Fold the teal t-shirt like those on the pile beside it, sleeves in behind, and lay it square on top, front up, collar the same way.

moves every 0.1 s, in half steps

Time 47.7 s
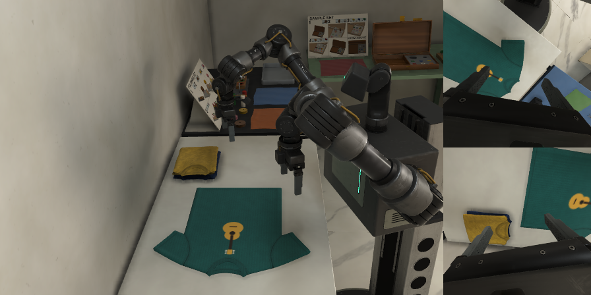C531 R491720648500600500523500403110e545636676 L539709538500600500523500403110e550623476

hold
B500500495
B500500482
B500500464
R503500504 B500500448
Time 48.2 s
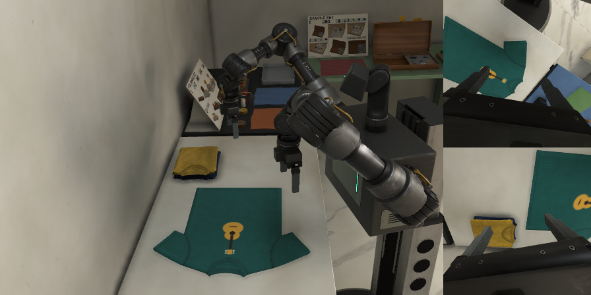C531 R498720656500600500516500401110e551636679 L538709543500600500516500401110e546623479

B500500438
R503500506 B500500432
B500500432
L502500500 B500500439
B500500451
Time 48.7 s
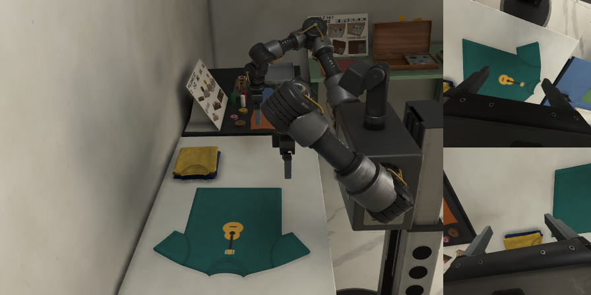C531 R526720682500600500493500400110e583636691 L539709562500600500493500400110e532623498

R499500496 L500500498 B500500466
B500500483
R497498494
R495498495
hold
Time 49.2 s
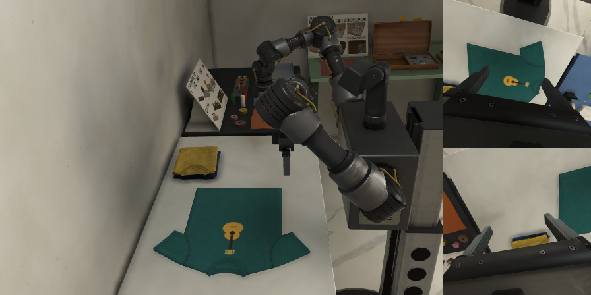C531 R532720685500600500488500401110e592636693 L540709565500600500488500401110e528623504

hold
hold
hold
hold
hold
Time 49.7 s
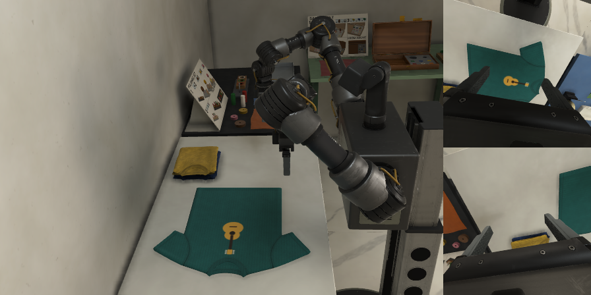C531 R531720685500600500488500401110e592636693 L540709565500600500488500401110e528623504

hold
R500502500e498496502 Le496496503
Re497494506 L500502500e493494505
Re495490509 Le489490508
Re493488509 Le485488508
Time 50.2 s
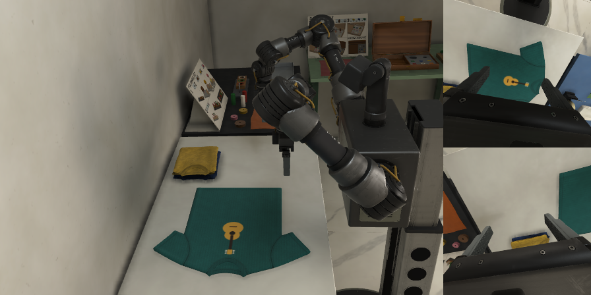C531 R531720685500600500488500401110e591635694 L540709565500600500488500401110e527622504

Re493484511 Le483486510
Re491482511 Le482484513
Re490480512 Le482482515
Re490478512 Le482480515
Re490478512 Le482482517
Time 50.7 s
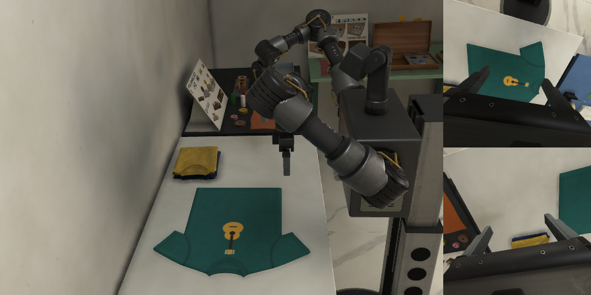C531 R531721685500600500488500401110e589630696 L540709565500600500488500401110e523618508

Re490480512 Le482482517
Re487478510 Le482482517
Re487478510 Le482482517
Re489478508 Le484484516
Re489482508 Le486486514
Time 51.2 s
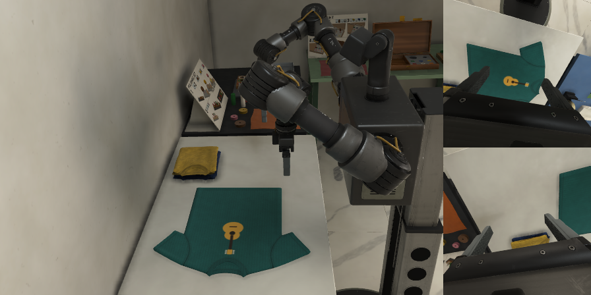C531 R531721685500600500488500401110e586625699 L540709565500600500488500401110e519613512

R500498500e491484505 L500498500e490488512
Re493486505 Le491490509
Re494490503 Le493492507
hold
hold
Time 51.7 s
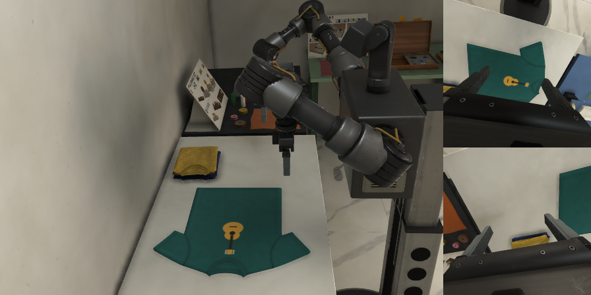C531 R531721685500600500488500401110e584621700 L540709565500600500488500401110e517611514

hold
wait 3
R502498502
R505498503
R509500509500502502500
R514500514498504502500e521502509
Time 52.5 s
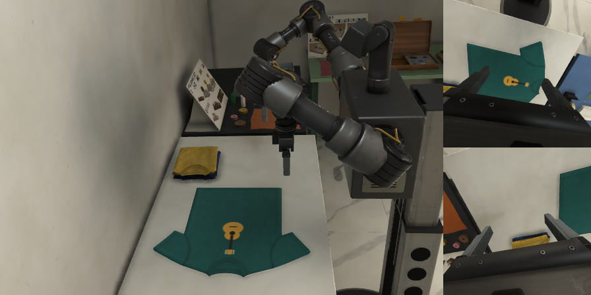C531 R532720686500600500488500401110e585622700 L539709565500600500488500401110e517611514

R519502518e526502511
R521504519498504502500e530506512
R527508520498504502500e538514515
R529510522496504503500e545516516
R533514520494504503500e549522517
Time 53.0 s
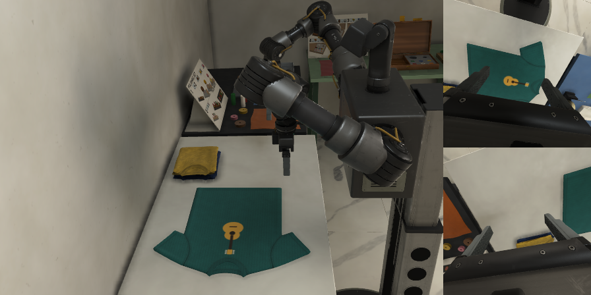C531 R538722691497600498484497401110e594624704 L539709565500600500488500401110e517611514

R535518517493504505500e551528517
R536524511493504505500e553534519
R533530505491502505500e549540517
R532536498488500504500e545548518
R529542488486498504500e541556516
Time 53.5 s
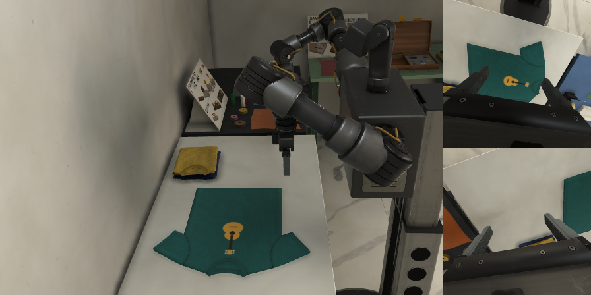C531 R546728693493599491482490402110e607634708 L540709565500600500488500401110e517611514

R525546476486496504500e539564517
R519550465485492506500e532570514
R512552454483490506500e524574513
R504556443483486506500e512582510
R494554432483482506500e497580508
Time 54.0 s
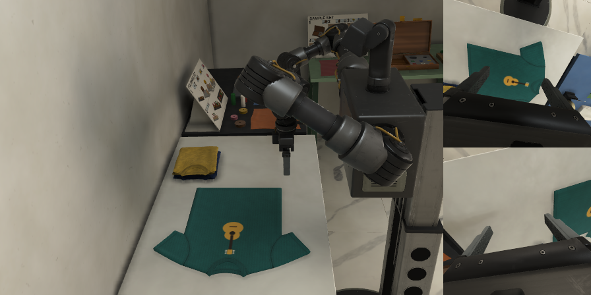C531 R550741684489596475490474404110e614652712 L540709565500600500488500401110e516611514

R487552421483478506500e485582506
R480544414483474508500e474578502 Le500502500
R477540406483470508500e464574499
R468532400486464512500e449568495
R467528396488460512500e434564491
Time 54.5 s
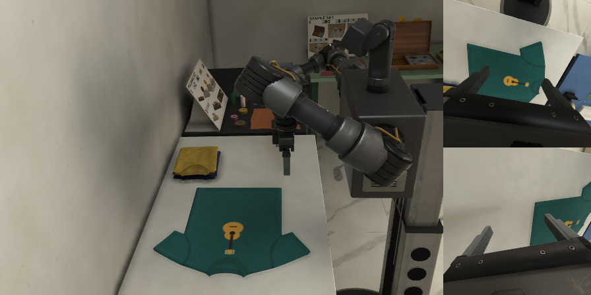C531 R545753662490591459516461409110e606671712 L540709565500600500488500401110e516611514

R468520402491460511500e430552488 L500500498
R469512405493458511500e421540485
R471506411497458510500e415526482
R472502419500456512500e412510480
R474496427504454514500e410500476
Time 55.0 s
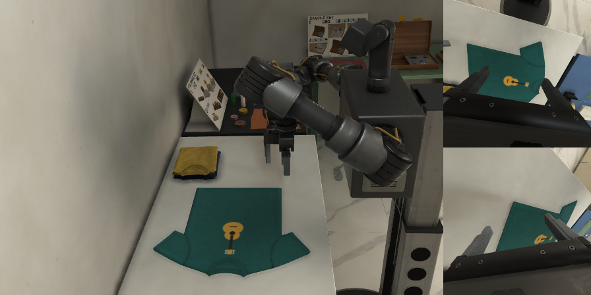C531 R537756639498588453551461423110e586680708 L540709565500600500488500401110e516611514

R477494439506454513500e409490472
R479492448510456513500e411480470
R481490462512458512500e417468469
R482488472516458512500e421458469
R484488484518460512500e427450468
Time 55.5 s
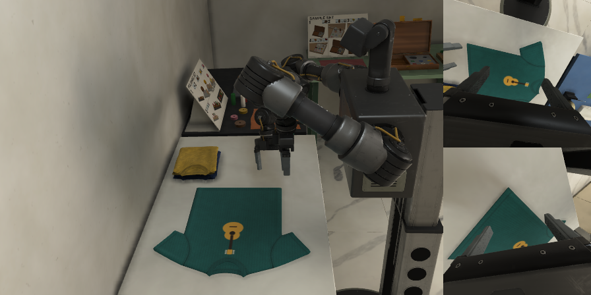C531 R532754628504592460578472444110e564674701 L540709565500600500488500401110e516611514

R483486494520462511500e435448467
R482484504520466511500e445442469
R482484513519468509500e449440467 Le502500500
R482486519521472509500e455440466
R483482521521476507500e461442469
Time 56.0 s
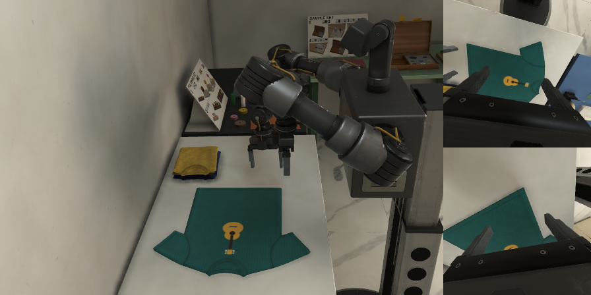C531 R527750629505598480595489469110e550660693 L540709565500600500488500401110e517611514

R485482522519478507500e470446470
R485482524517480506500e479452477
R487482524517484506500e481456476
R487484522515488504500e485462482
R490486518513490504500e488468484
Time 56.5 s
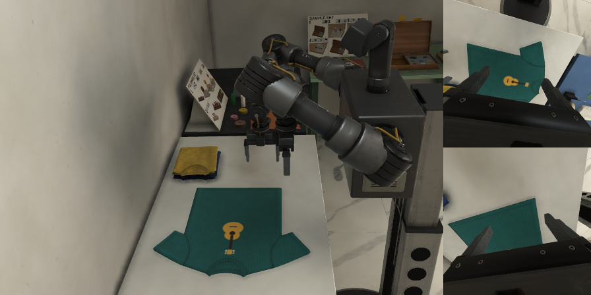C531 R524746634502600495599498484110e544648687 L540709565500600500488500401110e517611514

R492490513508492503500e492476487
R495492509506494503500e495482491
R497496506
hold
hold
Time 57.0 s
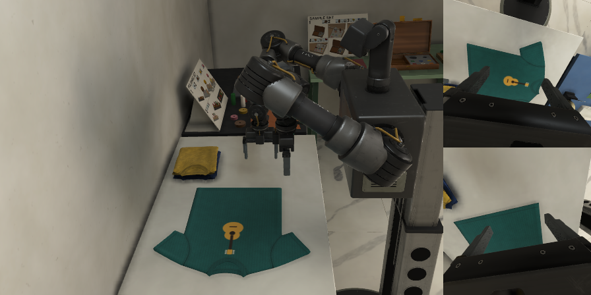C531 R522744637500600500599500488110e543644685 L540709565500600500488500401110e517611514

hold
R500504498 L495504493500494500500
R499508496500500500494 L490510485500488500495
R499512496 L485516478500482500500
R499514496500500500490 L483518476500480500491
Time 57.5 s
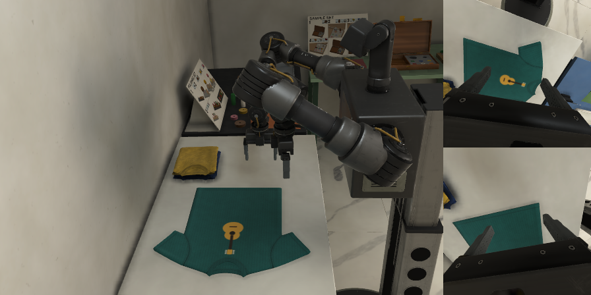C531 R522746636500600500599500488100e543645685 L537711562500600500497500400101e515612512

R499516496 L480520475500478500500
R499516496500500500495 L480522473500476500496
R501518496 L480526471500474500500
R501520494500500500495 L477530469500470500495
R499520494 L475534469500468500500
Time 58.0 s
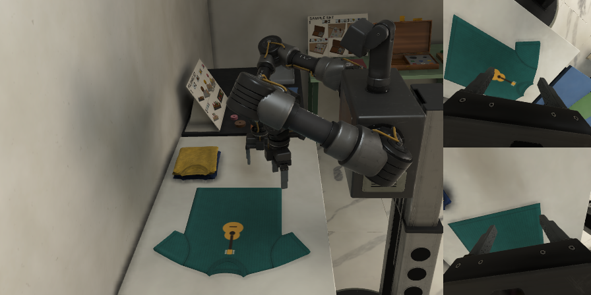C531 R523750635500600500599500488090e541649684 L533717556500600500518500402092e510618506

R499522494500500500494 L475536467500468500495
R499524494 L475540465500468500500
R499524494500500500494 L475544463500466500494
R499526496 L475546463500464500500
R499526496500500500494 L475548463500462502494e482536472
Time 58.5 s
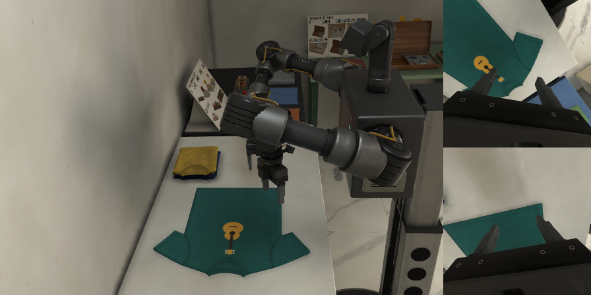C531 R522756634500600500599500488078e539654682 L526727547501600500546500411081e505627498

R501526496 L475552465500462502500e484538474
R501526496500500500494 L475554465500462500495
R499528496 L475556465500462500500
R499526494500500500494 L475556465500460500494
R499526494 L477558465500462500500
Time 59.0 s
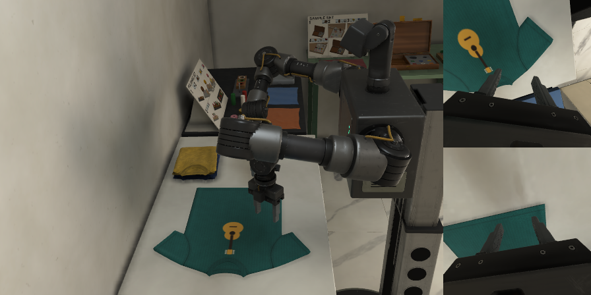C531 R522764633500600500599500488060e537659681 L519742538500600500575500434064e500638491

R499526496500502500495 L477558467500462500495
R500526498 L479558469500464500500
R502526498500500500497 L480558471500464500495
R502524498 L480556473500466502500
R500524498 L482554472500468502500e497538478
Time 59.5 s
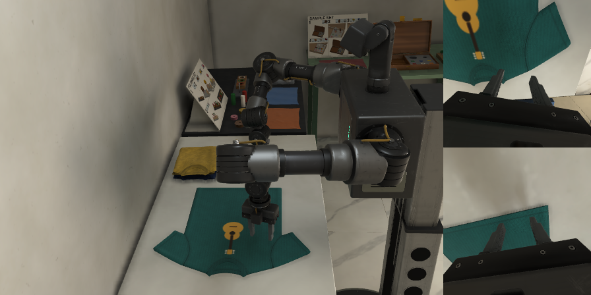C531 R522770632500600500599500488052e536664679 L514757530500600500592500460054e498652483

R500522498 L484552474500472500500e499542478
R500520498500500500496 L485552478500478500495e499544482
R502520498 L487554480500480500500e499546482
R500518498 L487552480500482502500
R500516500 L490548483500484500500
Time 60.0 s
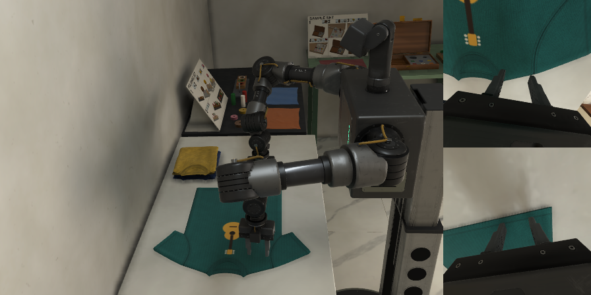C531 R522776632501600500599499488048e535668678 L510770525500600500598500478049e498662478

R500514500 L490544485500484500497
R502514500 L492540487500486500500
R500512498500500500497 L494534489500488500500e504534487
R500506500500500500497 L495518495e504526487
R500502500 L500506498e503514492
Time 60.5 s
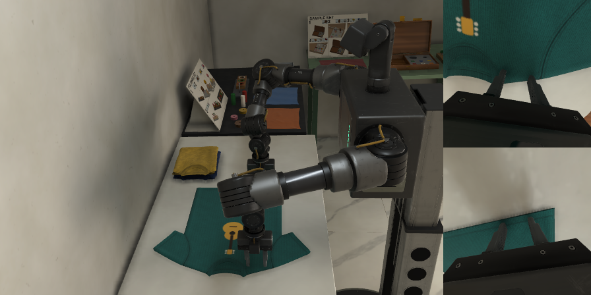C531 R522778632501600500599499488045e535670678 L508778522501600500599499488046e499671475

L500500500500500502500e500500500
Le500502502
hold
hold
hold
R500504500 L500504500
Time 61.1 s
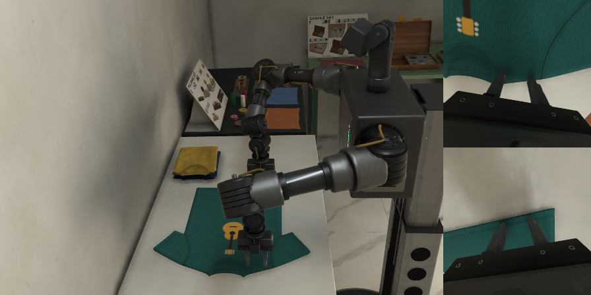C531 R522778632501600500599499488045e535670678 L508778522500600500599500488046e499671474

R498510500 L501512504
R496516501500500502500 L501516504
R496516501 L501516504
R498512500 L500512502
R500508498 L500508500
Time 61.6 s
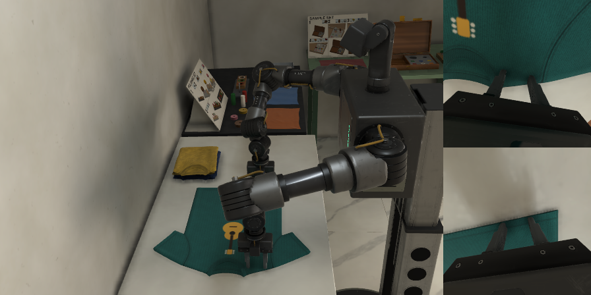C531 R521781632500600500599500488045e535673677 L508781523500600500599500488046e499674475

L500508500
hold
L500506500
hold
R500504500 L500504500
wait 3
R500504500500500500494 L500504500500500498493
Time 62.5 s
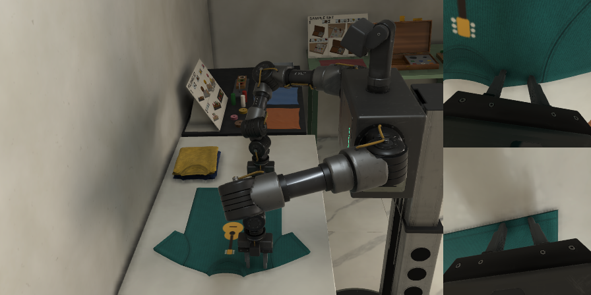C531 R521781632500600500599500488045e535673677 L508781523500600500599500488046e499674475

hold
L500506500
R500506500
L502504500
hold
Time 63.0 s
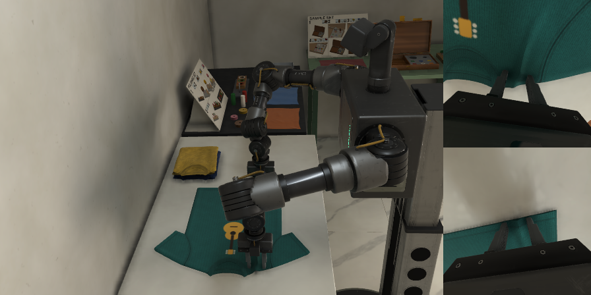C531 R521781632500600501599500488039e535673677 L508781523500600500599500488039e499674475

R500504500500500500494 L500506500500500500494
hold
hold
R498506500
R498506500500500500494 L502504500500500500494
hold
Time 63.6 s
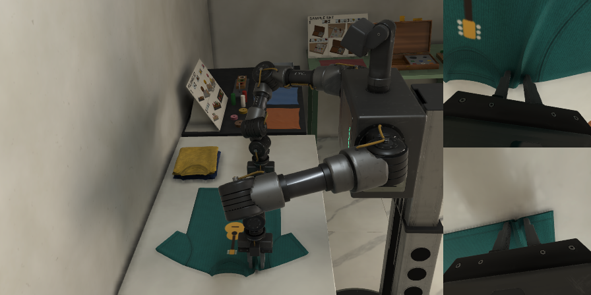C531 R521781632500600501599500488028e535673677 L508781523500600500599500488028e499674475

R500504500
L500506500
R500506500498500500493 L500506500500498498494
hold
hold
